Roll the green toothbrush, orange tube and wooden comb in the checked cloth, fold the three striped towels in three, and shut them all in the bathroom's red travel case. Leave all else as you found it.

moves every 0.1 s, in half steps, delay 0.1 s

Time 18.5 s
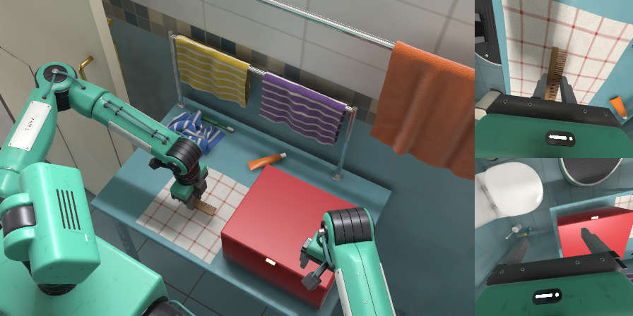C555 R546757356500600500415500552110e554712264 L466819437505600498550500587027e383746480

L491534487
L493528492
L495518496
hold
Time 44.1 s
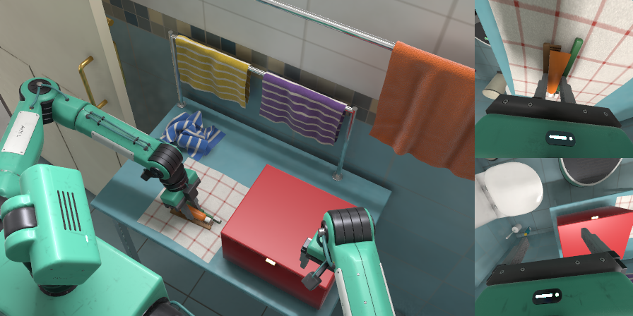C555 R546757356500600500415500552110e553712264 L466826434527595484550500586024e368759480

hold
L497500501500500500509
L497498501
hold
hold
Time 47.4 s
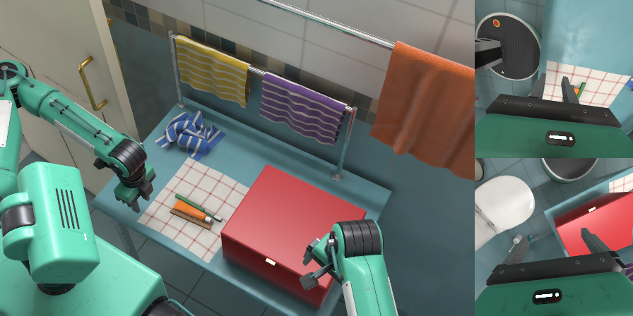C555 R546761357491599507431489572110e556722262 L432811432500600500551501586033e353743479

R484524515505534518500e518568508
R480524520503534517500e520568514
R474524528503534519500e525574527
R467522534502534521500e525574538
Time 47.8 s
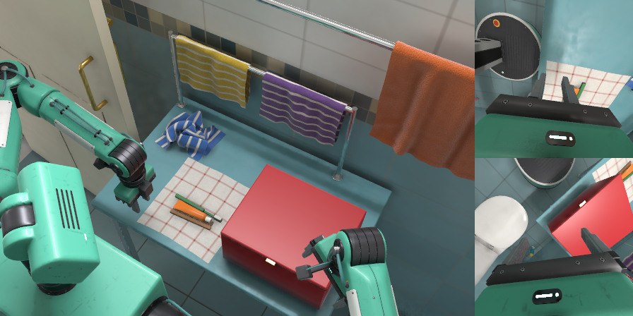C555 R542767361481597514454478586110e559736263 L432811432500600500551501586033e353743479

R462520540499532522500e529576548
R455516546495530520500e530570564
R449512549494528519500e529560572
R443508553492528518500e527552580
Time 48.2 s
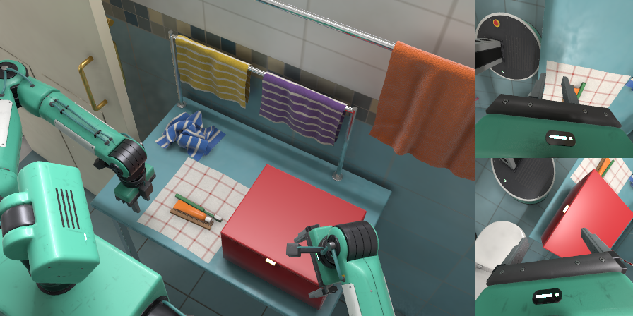C555 R534771370469594518480475595110e565751273 L432811432500600500551501586033e353743479

R439504553489526515500e527542587 L498498499
R434500554486522511500e526524593
R430498552485522509500e522514598
R430494548485522504500e517504602
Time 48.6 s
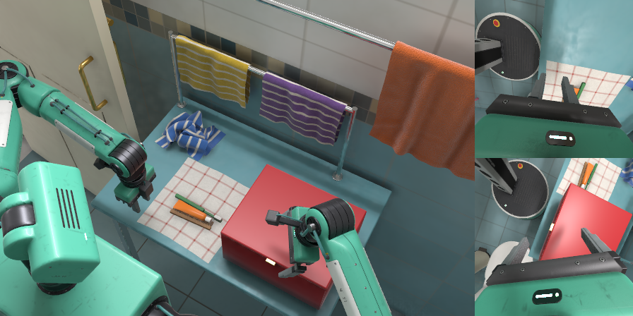C555 R521773382463592516500483599110e571759292 L432811433500600500551501586033e353743479

R428492542484520502500e514494605
R430490539484520497500e510482603
R434490534485520493500e504470598
R438492527484518491500e497458595
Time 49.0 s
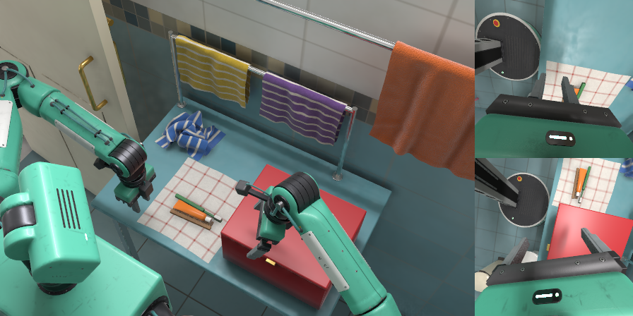C555 R506771392466593510516496599110e574758314 L432811433500600500551501586033e353744479

R442494522486518487500e496454586
R448494518488520483500e491448584
R454496514490520484500
R460496511492518483500e485446563
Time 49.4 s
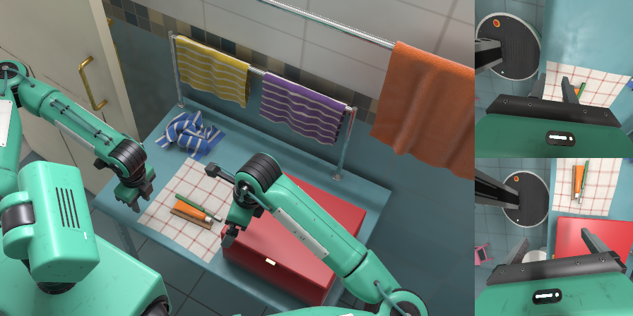C555 R494770397477597504530504595110e573747334 L432811433500600500551501586033e353743479

R466498507493516481500e484440554
R472496503495516482500e480442548
R477498503496516485500e482454540
R484500502498514486500e483462532
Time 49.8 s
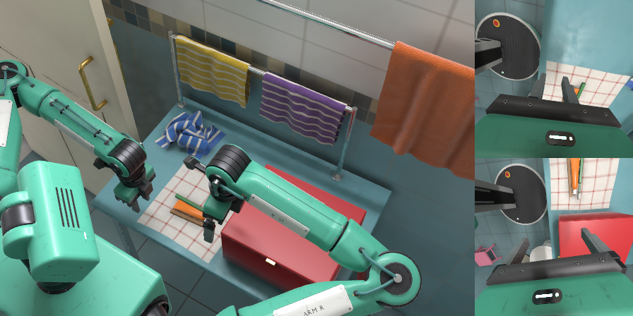C555 R487770399490600501543503590110e569735347 L431811433500600500551501586033e353743479

R488500501499510488500e487470525
R491500500500508491500e490476517
R494500499499506493500e492482514
R496500498500504496500
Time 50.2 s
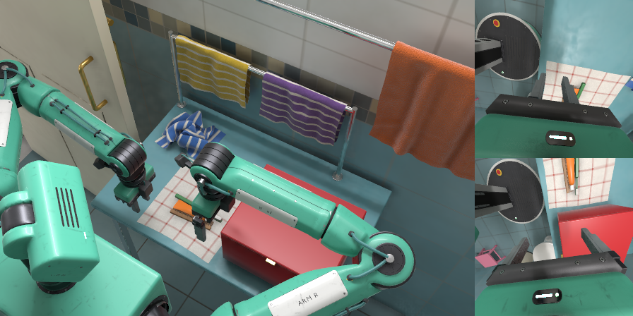C555 R485771399499600500550501587110e566728353 L431811433500600500551501586033e353743479

hold
R499498497
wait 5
R497498497
hold
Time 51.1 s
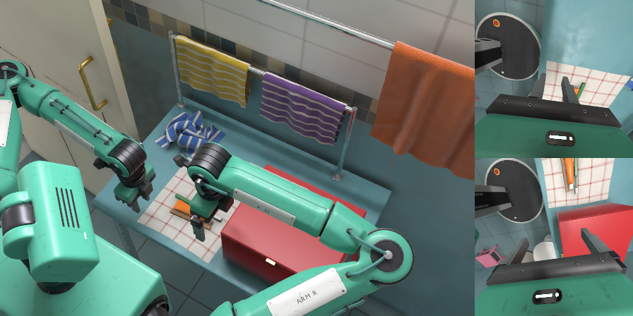C555 R485770399500600500551500586110e565726354 L431811433500600500551501586033e353743479

hold
hold
R485512509500500500489 L504504495
R471528520500500500468 L510508493502500501500
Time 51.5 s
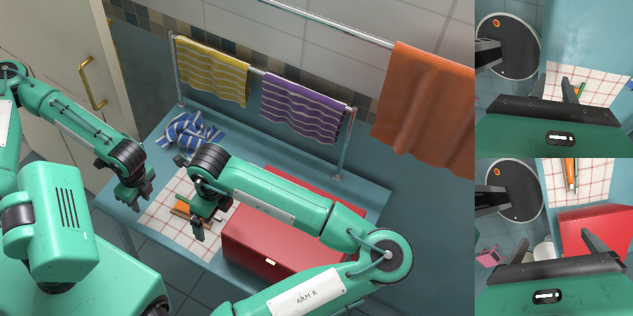C555 R484771399500600500551500586110e565726354 L432811433500600500551501586033e353743479

R463544529 L514512493
R459556532500500500480 L516516494501500498497
R467566525 L514516493
R477572516503500499487 L511516494
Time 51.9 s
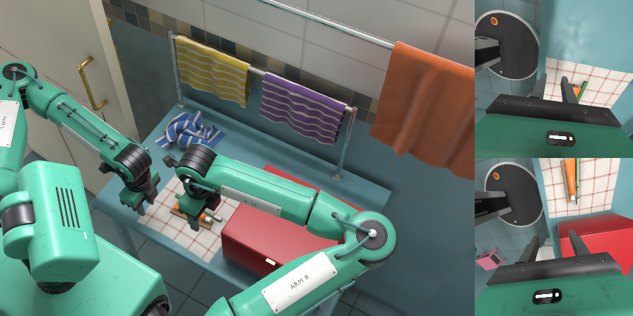C555 R476782406500600499551501586063e560730364 L435815431500600500551500586030e357745480

R487576509e491540520 L509516495
R492582507500500500487e496544514 L507516494
R495584506e495550511 L504516495
R496586505502500501494e499552506 L503516497
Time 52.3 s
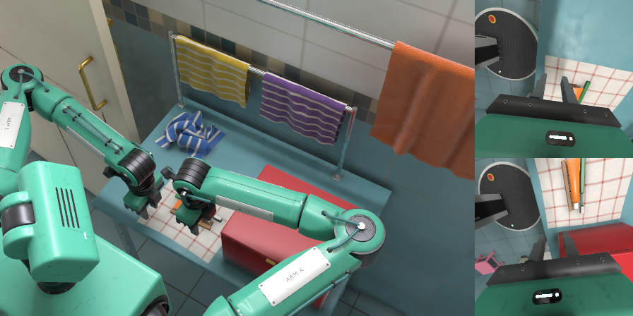C555 R474799408500600499551500586037e558739370 L437818431500600500551500586030e360748480

R497586501 L502520496
R498582499 L502522496
R499574497 L502526496
R499564497 L501526498
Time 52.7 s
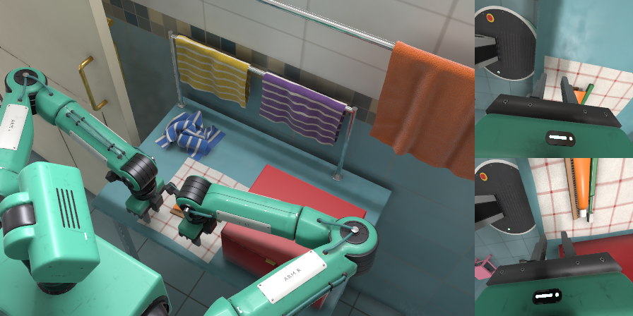C555 R473818409500600500551500586031e557751371 L437823430500600500551500586030e361751480

R498546499 L499520497
R499532497 L499514497
R499516497
hold
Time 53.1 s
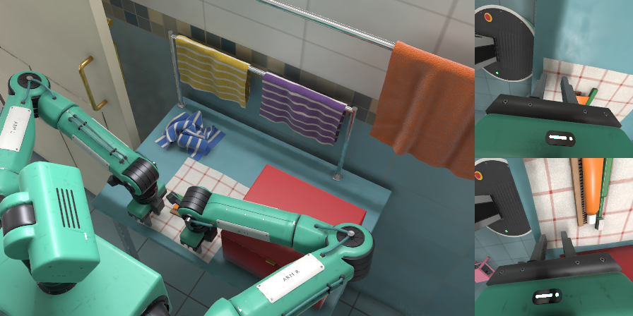C555 R473828409500600500551500586031e557758371 L437828430500600500551500586030e362754480

L501498498
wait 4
R501502498 L498502499
R501504498 L498504499
R499504497 L501504498
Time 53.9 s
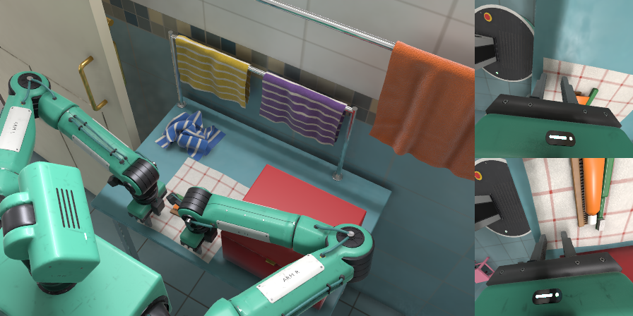C555 R473828409500600500551499586031e557758371 L437828430500600500551500586030e362754480

R498504499 L501504498
R498504499 L499504497
R501504498 L499504497
R501502498 L499504497
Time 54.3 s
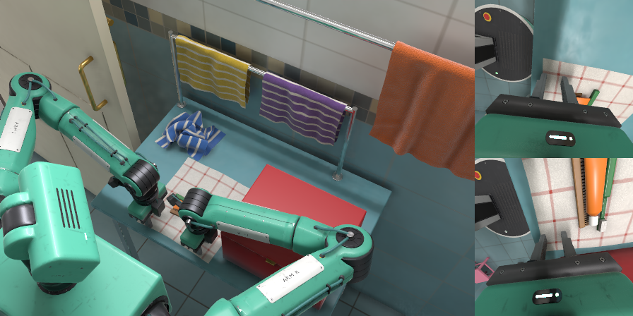C555 R473829409500600500551500586031e556759371 L437829430500600500551500586030e362755480

R500504500500502500494 L500504500502500501493
R501504503 L501504503
R503502503500500500495 L503504503500500500490
R505502504 L502504505
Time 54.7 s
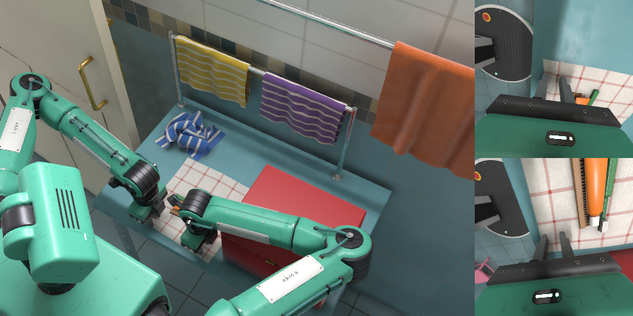C555 R473830409500600500551500586025e556760371 L438829430500600501551499586023e363755480

R502504505500500500494 L502504505500500500494
R502504505 L502504505
R505504504500500500493 L504502506500500500493
R506504507500500500493 L506504507500500500493
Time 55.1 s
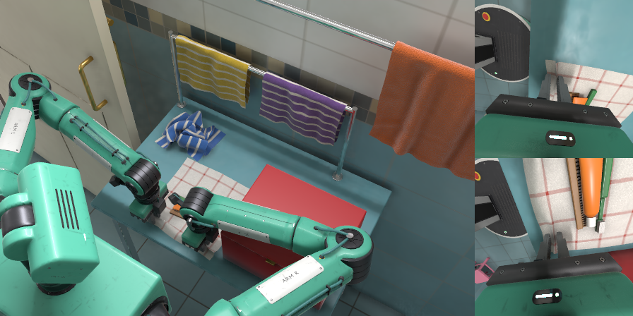C555 R474830410500600500551500586014e556760371 L438829431500600500551500586013e362755480

R505502504500500500495 L504504506502500501495
hold
R502504501 L500502500500500500500
L500502500
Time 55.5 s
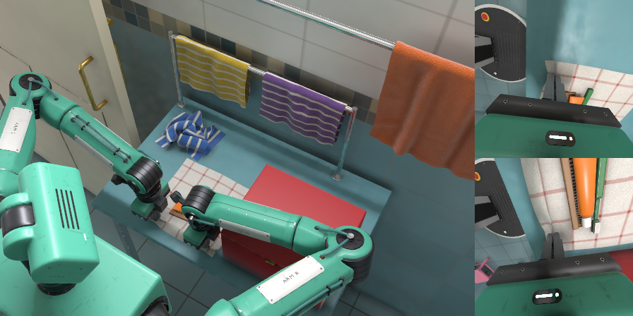C555 R475830411500600500551500586002e557760370 L439829433500600501551500586002e363755480

hold
hold
R500498500 L500496500
R502490501497500501500 L501490503499500502500
R503482503495500502500 L503482503497500503500
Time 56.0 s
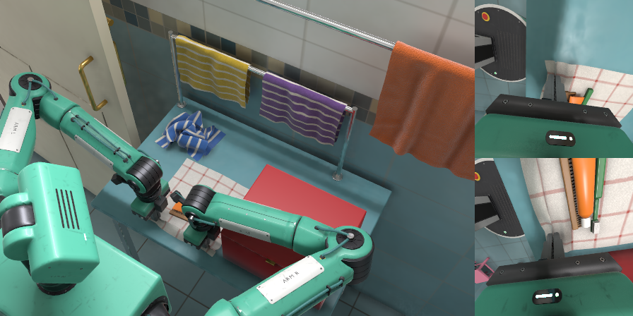C555 R475830412500600500551500586002e557759371 L439829433500600500551500586002e362755480

R503476503494498504500 L503476503492500503500
R504476506493498506500 L504476506491500505500
R505476509490500507500 L507476510490500507500
R508478512488500508500 L508476512488500508500
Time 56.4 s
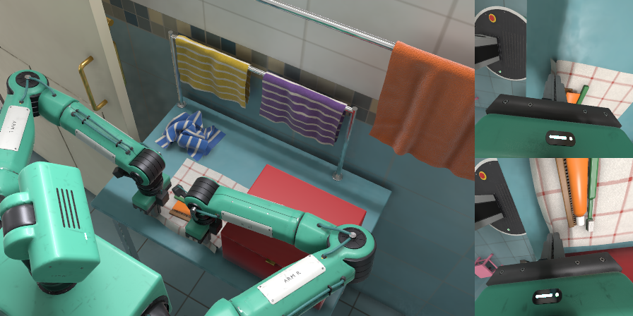C555 R476826413497600495550505586002e557757370 L440825434497600495551505586002e362753480

R509480513486500507500 L509480513485500509500
R510484516486500507500 L509484515487500509500
R510486516487500509500 L510488516487500509500
R510488516487500509500 L512490517487500509500e513496501
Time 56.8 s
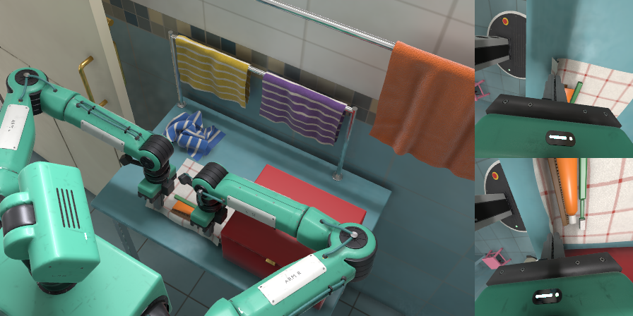C555 R478822416492599485550517585002e557756370 L442821437491599486550517585002e363751480

R511490518487500509500 L512490517486500507500e511496500
R511494518488500508500 L510492516488500508500
R509496515489500506500 L509496515490500507500
R508496512491500505500 L508496512491500505500
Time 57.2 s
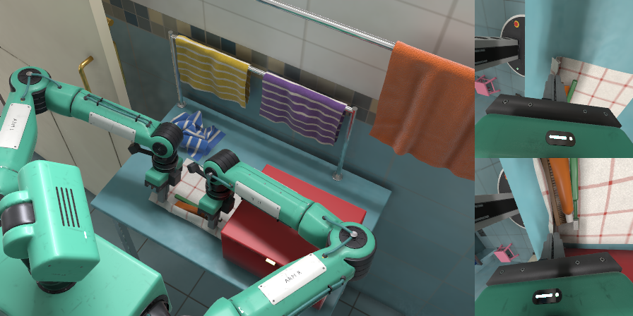C555 R480820420485596476548529583002e557756371 L444819441485596476549529583002e365750480

R505498509494502504500 L505498509494500504500
L503498503
R501498498500500500500
hold
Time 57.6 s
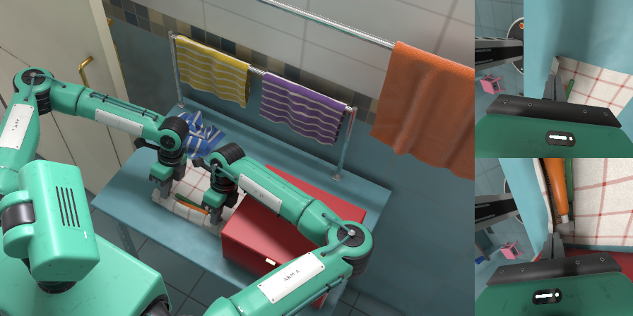C555 R481820423482594471548534581002e556757372 L446819444482594471548534581002e367751480

hold
R503500503497500501500 L501500503497500501500
R505498509495500502500 L506500507495500502500
R506498511494500504500 L508498512491500505500
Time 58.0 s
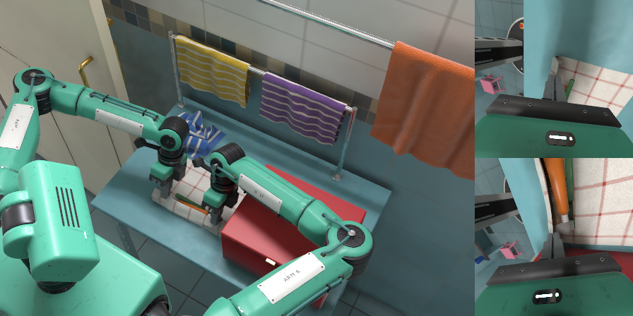C555 R482820423482594470547535581002e556757372 L446819444482594471548534581002e367751480

R509498515493500506500 L509498515491500505500
R510498516490500507500 L509498515491498505500
R509498515490500507500 L511500514491500505500
R509500515491500505500 L511500514490500507500
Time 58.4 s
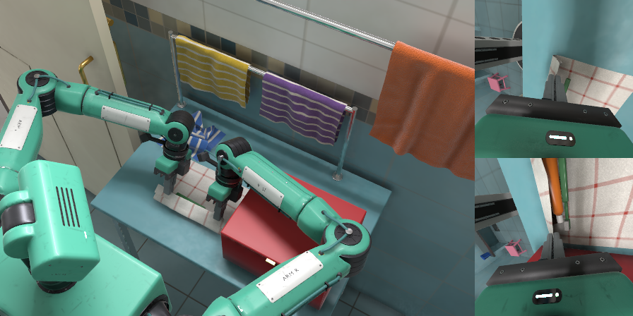C555 R484820426478591465546541579002e554758374 L448819447479591465546541579002e369753480

R509500513491500505500 L509500515490500507500
R509502513491500505500 L509502515493500506500
R509504515491500505500 L509504513493500506500
R509506513493500506500 L508506512493500506500
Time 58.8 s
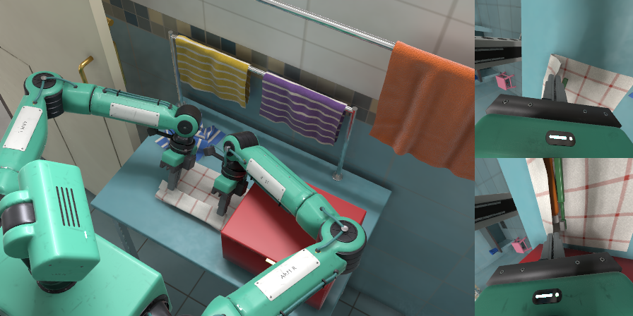C555 R486820430475587459544549575002e552760376 L450819451475587458544549575002e373754480

R508506510494500504500 L506506511494500504500
R506504507495500502500 L506504507495500502500
R502502505497500503500 L503502503
L502500501499500502500
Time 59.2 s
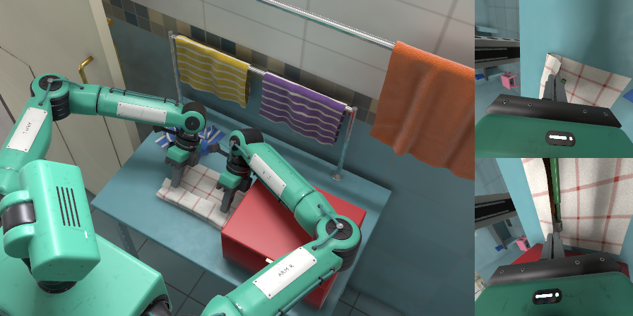C555 R488821433472584454543554573002e550761378 L452821454472584454543554573002e376756480

R501498498500500500500
hold
hold
hold
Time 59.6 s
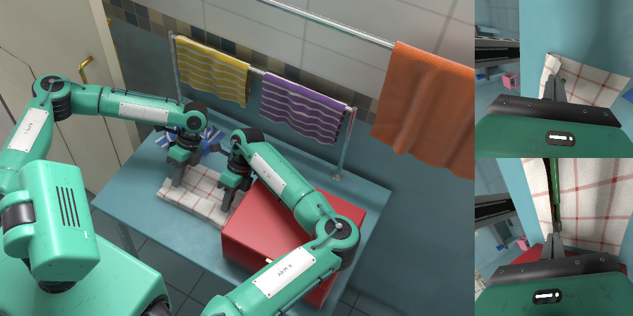C555 R488822433471584454542555572002e550762378 L452821454471584454542554573002e377756480

R499500502 L501500503
R501500503 L502500505497500501500
R504502506497500501500 L506502507
R506504507 L507504508e512500499
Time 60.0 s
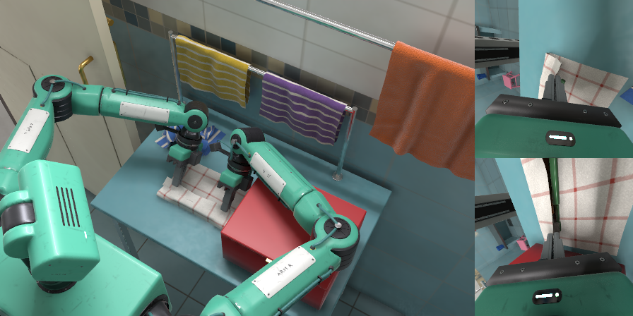C555 R488822434471584453542555572002e550762379 L453821455471583453542555572002e377757479

R504506506 L507506510e512500499
R504506506 L505506509e512502499
R504506506 L504506506
R504508506 L504508506498500499500
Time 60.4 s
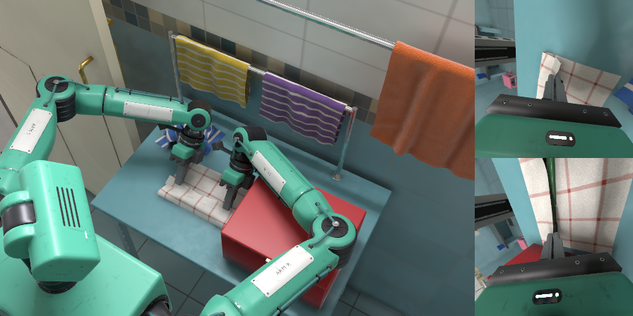C555 R489823436471583453542556572002e549763380 L454823457471583453542556572002e379757479

R502510505 L504510506
R503510503 L503508503
R504506502 L502504501
R502502501 L500504500
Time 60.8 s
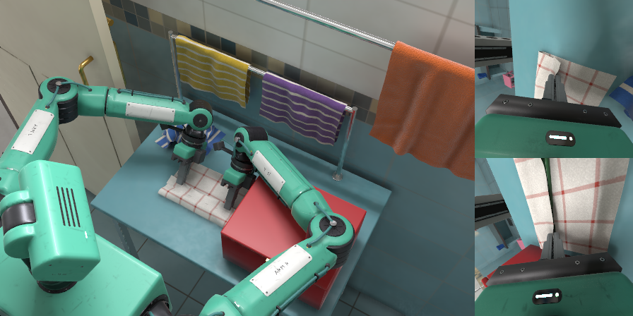C555 R490826437471583452542556572002e548764381 L455825459471583452542556571002e380758479

R500500500 L500502500
hold
hold
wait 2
R499498497500500500514 L499498497500500500514
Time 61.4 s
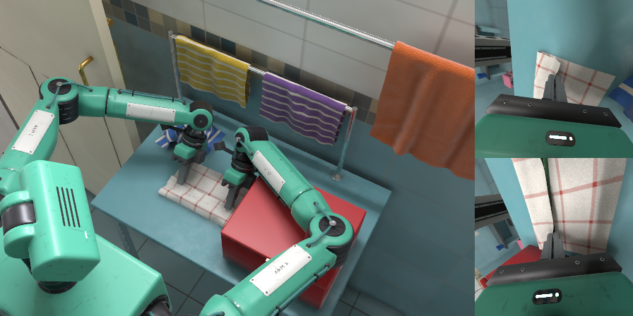C555 R490826437471583453542556572002e547764381 L455825459471583452542556571002e381759479

hold
hold
hold
hold
